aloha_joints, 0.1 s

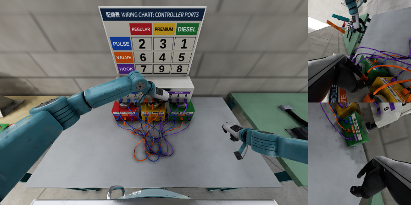R joints 74 83 -111 126 8 -51 58, 381 -408 137, 12 -40 -91, 96 28 0, 16, tips 15 25 124, 15 69 125, 6 43 74. L joints 72 18 -74 86 67 -54 -34, 530 -38 243, 41 -1 -91, 1 100 0, 3, tips 16 -34 124, 16 -59 125, 6 -45 62. Torso joints 405. Base. Head 0 46. Camera 119 0 663, 69 0 -72, 0 -100 0
[1.252, 0.309, -1.294, 1.503, 1.164, -0.934, -0.592, 0.03, 0.016, -0.034, 0.124, 0.016, -0.059, 0.125, 0.006, -0.045, 0.062, 1.286, 1.457, -1.943, 2.196, 0.147, -0.885, 1.005, 0.17, 0.015, 0.025, 0.124, 0.015, 0.069, 0.125, 0.006, 0.043, 0.074, 0.405, 0.000, 0.000, 0.000, 0.000, 0.803]

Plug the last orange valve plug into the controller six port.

[1.256, 0.298, -1.290, 1.467, 1.182, -0.929, -0.622, 0.00, 0.017, -0.046, 0.120, 0.018, -0.047, 0.121, 0.006, -0.045, 0.062, 1.286, 1.457, -1.943, 2.196, 0.147, -0.885, 1.005, 0.17, 0.016, 0.025, 0.124, 0.016, 0.069, 0.125, 0.006, 0.043, 0.074, 0.405, 0.000, 0.000, 0.000, 0.000, 0.802]
